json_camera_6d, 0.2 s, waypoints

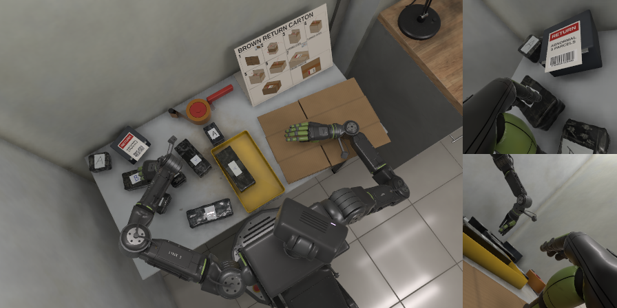R 264 -61 1475, -80 15 59, -60 -6 -80, 96, tips 15 -13 121, 21 106 124, 4 106 125, -13 107 122, -28 104 102. L -301 70 1452, 7 29 95, 99 10 -10, 93, tips 15 8 124, 21 -98 127, 4 -102 125, -13 -102 122, -28 -101 104. Base. Camera 1482, -6 -28 -96
{"right": {"position": [0.264, -0.061, 1.475], "rotation": [0.083, 0.988, -0.134, -0.597, -0.058, -0.800], "gripper": 0.096, "thumb": [0.015, -0.013, 0.121], "index": [0.021, 0.106, 0.124], "middle": [0.004, 0.106, 0.125], "ring": [-0.013, 0.107, 0.122], "little": [-0.028, 0.104, 0.102]}, "left": {"position": [-0.301, 0.070, 1.452], "rotation": [0.129, -0.951, 0.282, 0.990, 0.104, -0.100], "gripper": 0.093, "thumb": [0.015, 0.008, 0.124], "index": [0.021, -0.098, 0.127], "middle": [0.004, -0.102, 0.125], "ring": [-0.013, -0.102, 0.122], "little": [-0.028, -0.101, 0.104]}, "base": [0.000, 0.000, 0.000]}

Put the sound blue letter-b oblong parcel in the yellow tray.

{"right": {"position": [0.264, -0.061, 1.475], "rotation": [0.083, 0.988, -0.133, -0.596, -0.058, -0.801], "gripper": 0.096, "thumb": [0.015, -0.016, 0.120], "index": [0.021, 0.106, 0.124], "middle": [0.004, 0.106, 0.125], "ring": [-0.013, 0.107, 0.122], "little": [-0.028, 0.104, 0.102]}, "left": {"position": [-0.313, 0.072, 1.452], "rotation": [0.356, -0.901, 0.247, 0.932, 0.322, -0.167], "gripper": 0.093, "thumb": [0.015, 0.008, 0.124], "index": [0.021, -0.102, 0.125], "middle": [0.004, -0.102, 0.125], "ring": [-0.012, -0.103, 0.122], "little": [-0.028, -0.101, 0.104]}, "base": [0.000, 0.000, 0.000]}
